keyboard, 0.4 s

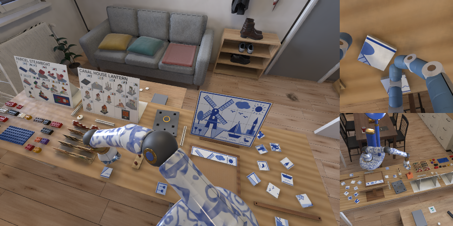R -302 750 243, 0 100 1, 49 1 -87, 41, tips 0 -71 146, 6 2 145, -7 3 146. Base. Head 45 54. Camera 790, 0 81 59, 100 0 0

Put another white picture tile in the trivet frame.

> a12 f13 s14 q1 x15
